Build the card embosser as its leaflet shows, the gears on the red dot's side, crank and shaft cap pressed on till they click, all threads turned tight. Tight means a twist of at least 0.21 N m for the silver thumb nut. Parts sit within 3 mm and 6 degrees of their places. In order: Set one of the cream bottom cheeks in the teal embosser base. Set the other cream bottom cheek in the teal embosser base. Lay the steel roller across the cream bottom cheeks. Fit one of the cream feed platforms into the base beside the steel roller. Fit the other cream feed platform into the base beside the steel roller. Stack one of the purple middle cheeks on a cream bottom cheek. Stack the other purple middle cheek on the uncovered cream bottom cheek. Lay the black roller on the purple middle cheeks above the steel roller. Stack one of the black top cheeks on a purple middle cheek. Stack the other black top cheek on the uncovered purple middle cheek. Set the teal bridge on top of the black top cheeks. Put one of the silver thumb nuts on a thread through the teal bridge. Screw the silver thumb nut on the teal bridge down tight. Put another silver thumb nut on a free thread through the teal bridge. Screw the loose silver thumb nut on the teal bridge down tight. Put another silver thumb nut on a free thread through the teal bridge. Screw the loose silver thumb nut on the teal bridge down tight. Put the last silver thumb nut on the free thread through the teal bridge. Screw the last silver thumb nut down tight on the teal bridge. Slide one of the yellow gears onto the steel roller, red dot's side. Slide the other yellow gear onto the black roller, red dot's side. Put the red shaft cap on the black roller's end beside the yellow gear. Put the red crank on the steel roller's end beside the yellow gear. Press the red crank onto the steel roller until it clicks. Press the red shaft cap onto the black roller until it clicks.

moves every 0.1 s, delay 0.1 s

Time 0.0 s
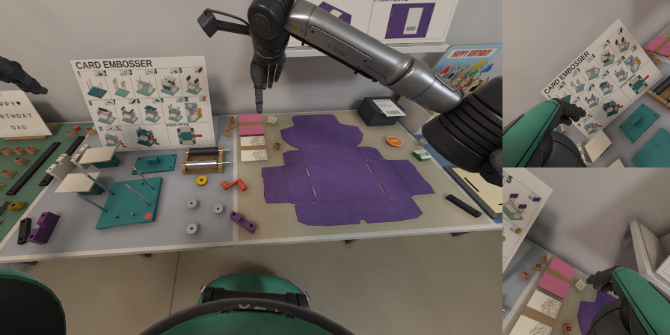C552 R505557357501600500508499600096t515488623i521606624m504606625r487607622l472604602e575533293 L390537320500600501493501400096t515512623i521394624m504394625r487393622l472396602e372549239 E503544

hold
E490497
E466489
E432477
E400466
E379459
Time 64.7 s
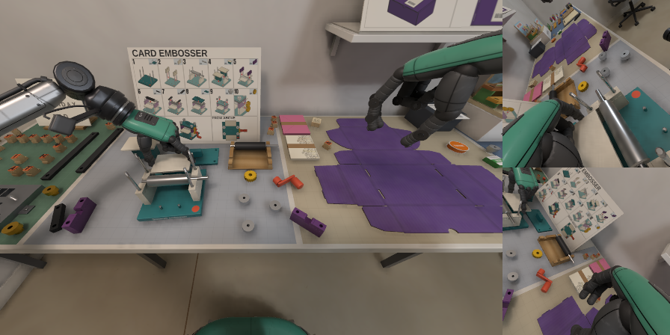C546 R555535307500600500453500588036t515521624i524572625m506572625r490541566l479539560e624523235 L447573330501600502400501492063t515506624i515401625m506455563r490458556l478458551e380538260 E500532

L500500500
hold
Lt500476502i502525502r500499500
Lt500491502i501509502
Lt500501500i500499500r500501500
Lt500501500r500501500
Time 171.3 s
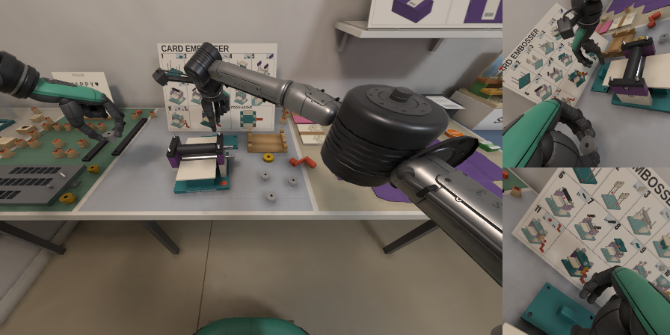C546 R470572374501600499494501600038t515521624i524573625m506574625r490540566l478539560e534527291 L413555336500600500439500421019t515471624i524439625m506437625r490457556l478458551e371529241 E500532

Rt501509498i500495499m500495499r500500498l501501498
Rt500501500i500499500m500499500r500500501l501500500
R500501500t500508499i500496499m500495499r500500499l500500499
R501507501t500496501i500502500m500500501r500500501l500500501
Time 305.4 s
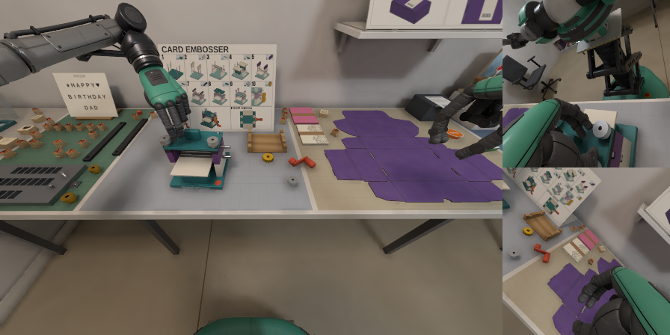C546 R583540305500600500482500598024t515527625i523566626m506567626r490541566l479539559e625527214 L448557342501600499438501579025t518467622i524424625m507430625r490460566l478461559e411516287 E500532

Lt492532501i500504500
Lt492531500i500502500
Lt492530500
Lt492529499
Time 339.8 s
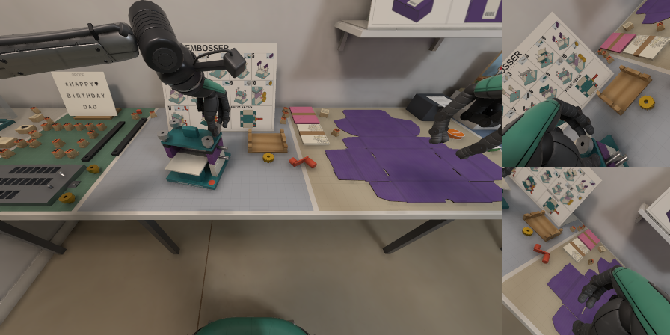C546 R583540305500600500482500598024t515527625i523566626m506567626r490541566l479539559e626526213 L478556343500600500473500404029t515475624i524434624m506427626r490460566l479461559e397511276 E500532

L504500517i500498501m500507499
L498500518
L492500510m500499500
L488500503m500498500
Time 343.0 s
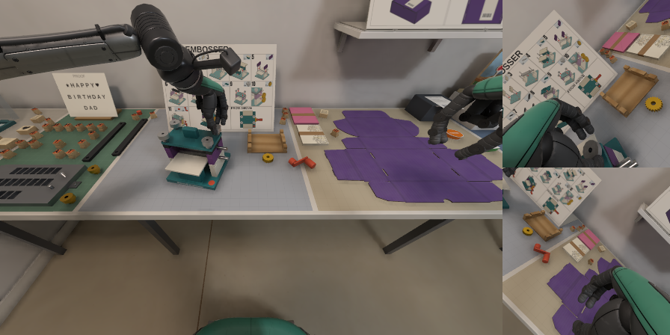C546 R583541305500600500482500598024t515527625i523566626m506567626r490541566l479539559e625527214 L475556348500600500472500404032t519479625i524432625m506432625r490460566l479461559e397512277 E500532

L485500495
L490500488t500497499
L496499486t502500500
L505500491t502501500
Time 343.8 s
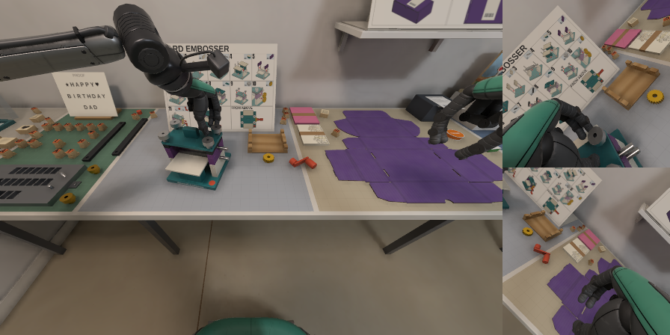C546 R583540305500600500482500598024t515527625i523566626m506567626r490541566l479539559e626527213 L473556345500600500473500404029t515474624i523428626m506432625r490460566l479461559e394513274 E500532

L515500494i500506499
L514500491
L512499492i500501500m500505499
L508499504i500499500m500507498
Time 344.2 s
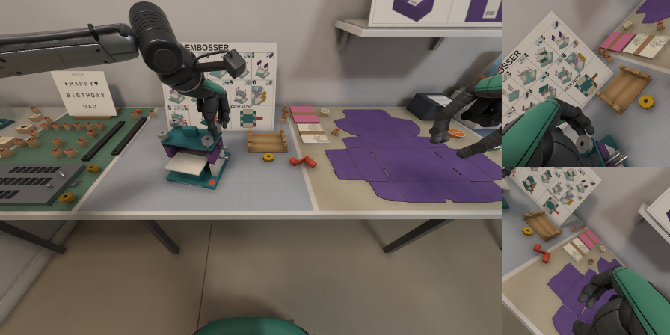C546 R583540304500600500482500598024t515527625i523566626m506567626r490541566l479539559e626526213 L478556343500600500473500404029t515474624i524433625m506427626r490460566l479461559e397511276 E500532

L505499517i500498500m500508498
L498500518
L492500510m500499500
L487500503m500498501
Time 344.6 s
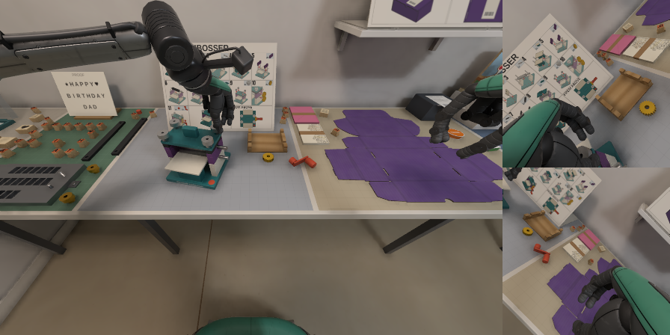C546 R583540305500600500482500598024t515527625i523566626m506567626r490541566l479539559e625526214 L480556347500600500472499404026t515474624i524432625m506434624r490460566l479461559e400511279 E500532

L485500501
L485500504t495499500
L485500507t494497500
L484500503t494495500e491499492
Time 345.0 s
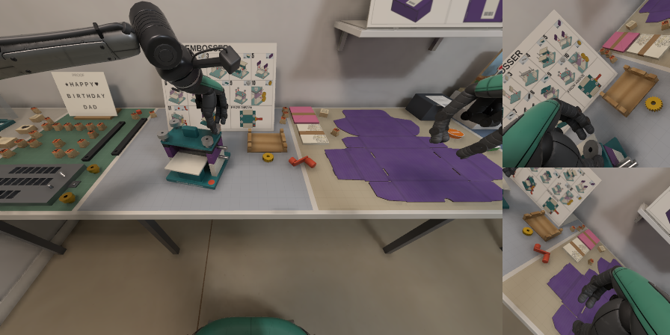C546 R583540305500600500482500598024t515527625i523566626m506567626r490541566l479539559e625527214 L475556348500600500472500404032t519479625i524432625m506432625r490460566l479461559e397512277 E500532

L486500496t496493499
L501499491t500497500
L516500491t502500500
L517500494
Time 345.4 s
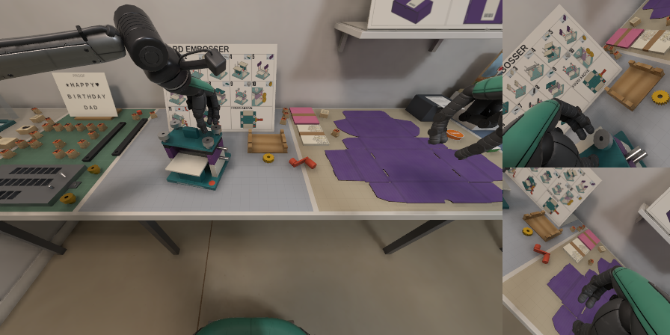C546 R583541305500600500482500598024t515527625i523566626m506567626r490541566l479539559e626527214 L471557347500600500473500404027t513474624i524432625m506432625r490460566l479461559e395513275 E500532

hold
hold
hold
hold
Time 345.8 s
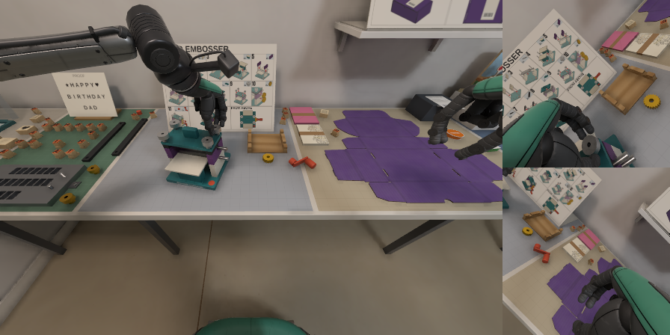C546 R583541305500600500482500598024t515527625i523566626m506567626r490541566l479539559e625527214 L475557346500600500472500404027t515474625i524432625m506432625r490460566l479461559e396512276 E500532

hold
L500501500t500494500i500504501m500505500
L500502500
L500501500t500494500i500505500m500506500
Lt500497499i500502499m500501499
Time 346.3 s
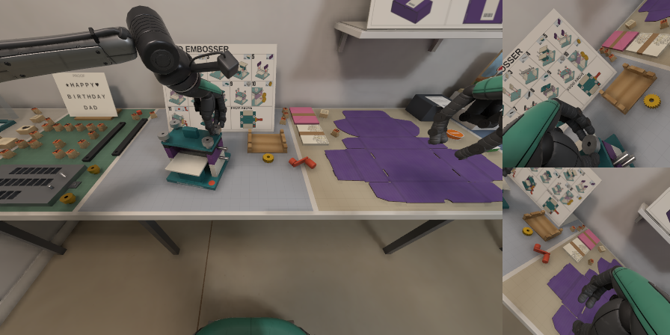C546 R583541305500600500482500598024t515527625i523566626m506567626r490541566l479539559e625527214 L475557346500600500472500404022t515472625i524434626m506435626r490460566l479461559e396513276 E500532

Lt501486496i499507498m500506497r500500499l500500499
Lt503474491i498513496m499512495r500500497l500500497
Lt504466485i497517494m499516493l501500497
L500500500500502500500t504467486r500500497
L500500500500512500500i497517494r500500497l501499498
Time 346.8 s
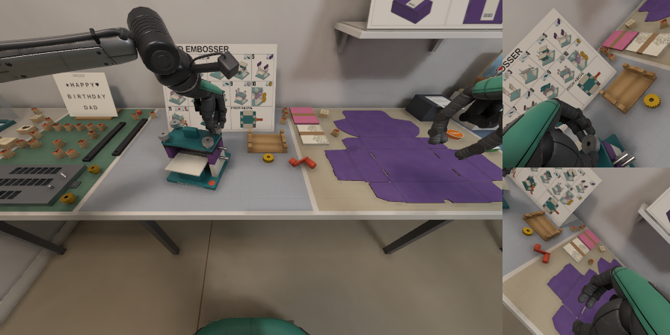C546 R583541305500600500482500598024t515527625i523566626m506567626r490541566l479539559e625527214 L475557346500600500472500404018t514470624i524436625m506437625r490460563l479461556e396513276 E500532

L500499500500523499500l501499498
L500500500500530499500r500500497l500500498
L500500500500531499500t503475491i498514496m500511496r500499497l500500498e495509498
L501499500500531500500t503477492i498513496m500510496l500500498
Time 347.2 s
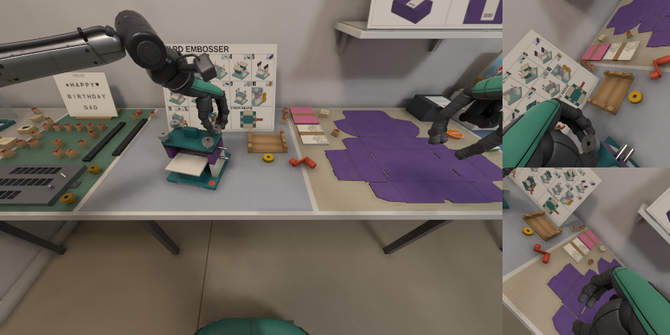C546 R583540305500600500482500598024t515527625i523566626m506567626r490541566l479539559e626527214 L475557346500600500443500418018t515469624i524436625m506437625r490460560l479460554e394516275 E500532

L501500500500531500500r500499498l500499498
L501500500500531500500r500499498l500499498
L501500500501531499500t503473490i498514496m499512495
L501500499501531499500t503470488i497516495m499513494r499499499l500499499e511509511
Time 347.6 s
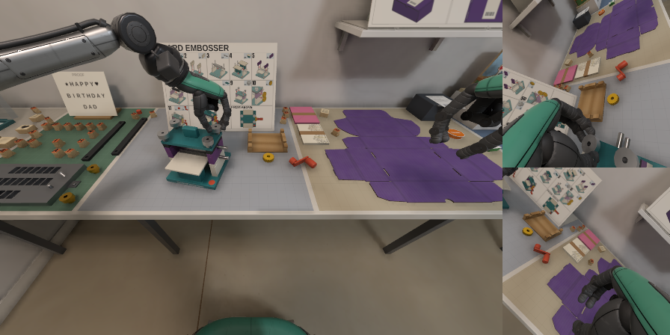C546 R583540305500600500482500598024t515527625i523566626m506567626r490541566l479539559e626527214 L475557346500600500413499450019t515470625i524436626m506437625r490459557l478459552e395519276 E500532

L501500499500531500500t504467486i497517494m499514494r499499499
L501500500500531500500
L501499500500531500500r500499499
L501499499500531500500t502467486e524501515
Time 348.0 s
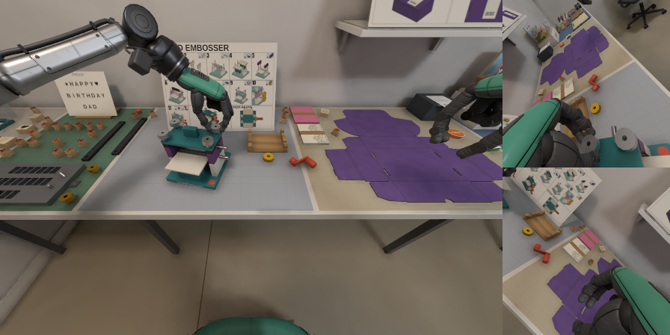C546 R583540304500600500482500598024t515527625i523566626m506567626r490541566l479539559e626526214 L475557346500600500400500492017t516470625i524437626m505438625r490458556l478458551e400523281 E500532

L501499499500531500500
L501499499500531500500
L501500499500531500500
L501500498501532501500
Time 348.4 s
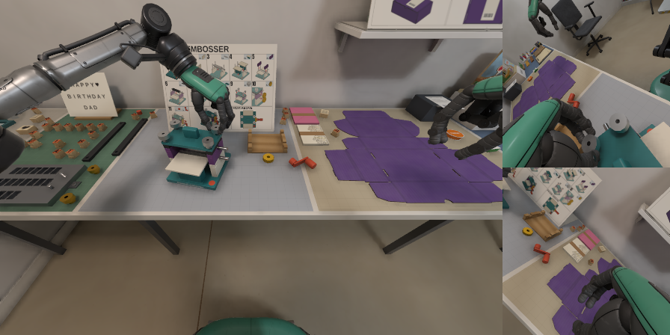C546 R583541305500600500482500598024t515527625i523566626m506567626r490541566l479539559e626527214 L475557346501600500406501534017t517469624i524437626m504438625r490457556l478458551e411524287 E500532

L501499498501532501500
L501499498500531501500t498468486
L501499498500529501500
L500499497500519501500t495468486m502511494
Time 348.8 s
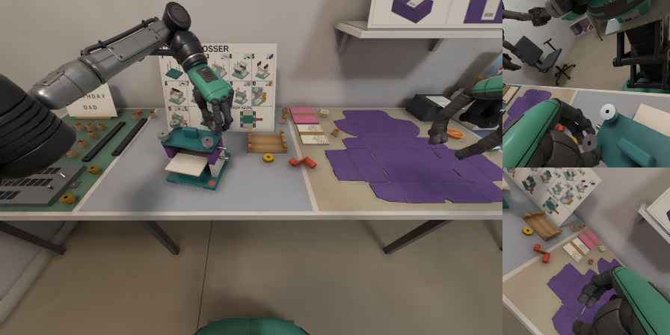C546 R583541305500600500482500598024t515527625i523566626m506567626r490541566l479539559e625527213 L475557346501600500429500571016t520469624i524437626m504440625r490457556l478458551e425524292 E500532

L500499497500509501500
Lt492468486
hold
hold
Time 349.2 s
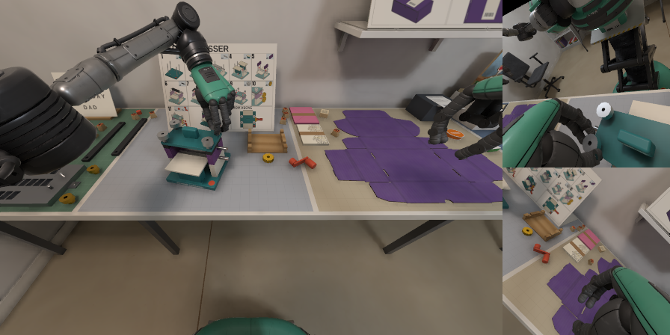C546 R583541305500600500482500598024t515527625i523566626m506567626r490541566l479539559e625527213 L476557346501600500438500579017t521470624i524437626m505440625r490457556l478458551e432523293 E500532

L499499498500506501500t491468486m500511495e508494501
L499499498500511501500e516489501
L499499498500509501500
Lt490468486
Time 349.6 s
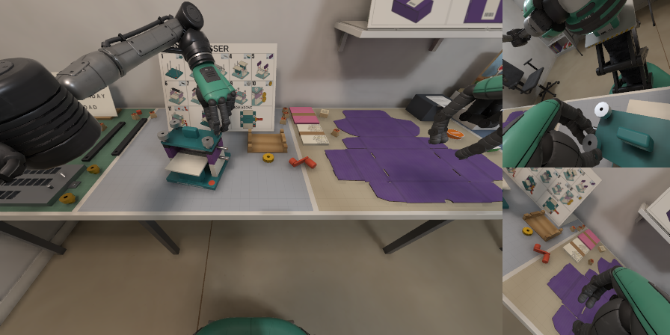C546 R583540305500600500482500598024t515527625i523566626m506567626r490541566l479539559e625527214 L476557346501600500445500584017t520469624i524436626m505440625r490457556l478458551e435521294 E500532

hold
Lt489468486
L500499499500500500500
Lt488468486
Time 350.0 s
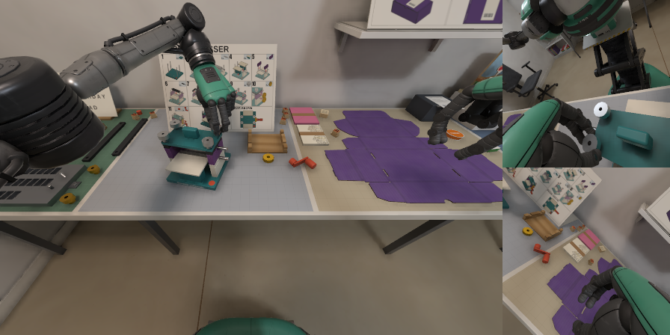C546 R583541305500600500482500598024t515527625i523566626m506567626r490541566l479539559e625527213 L476557346501600500446500584017t519469624i524436626m505439625r490457556l478458551e437520294 E500532

hold
hold
L500499499500500500500
hold
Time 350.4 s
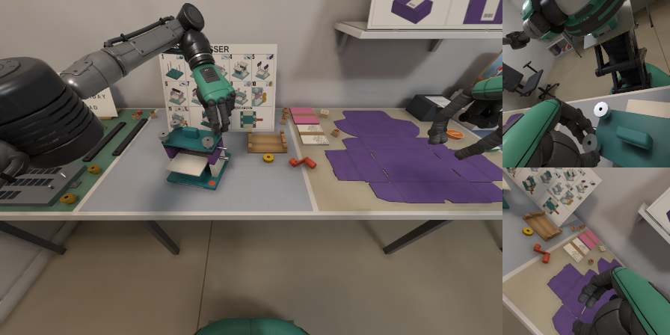C546 R583541305500600500482500598024t515527625i523566626m506567626r490541566l479539559e626527214 L476557347502600500445501584017t516470625i524436626m505439625r490457556l478458551e437520294 E500532

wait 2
Lt493469486i497516494
Lt494485495i499508498m501505498
Lt500501500i501500500m500500501
Li500499500m500499500
Lt499501500i500498500m500498500
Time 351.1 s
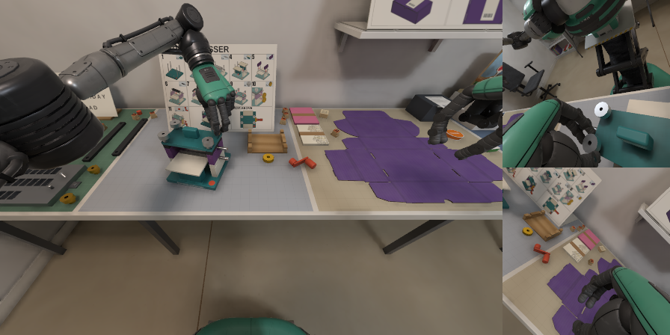C546 R583541305500600500482500598024t515527625i523566626m506567626r490541566l479539559e625527214 L476557347502600500445502584020t517472625i525435626m505439626r490457556l478458551e436521294 E500532

L500500500t499501500i499498500m500497500
Lt499502500i500497500m500496500
Lt498506499i500494499m500492499r500501502l500501501
Lt498505499i500496500m501494500r500502506l501502505
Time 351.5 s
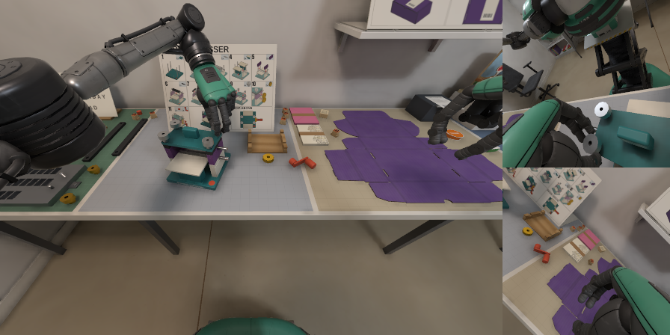C546 R583541305500600500482500598024t515527625i523566626m506567626r490541566l479539559e625527214 L476557347502600500446501584026t517474625i524432626m505435625r490457556l478458551e437521294 E500532

Lt499502500i499498500r500501504l500502504
Lm501499500r500501507l501502504
Lt500499500m501500500l500501504
Lr500501505l501500504
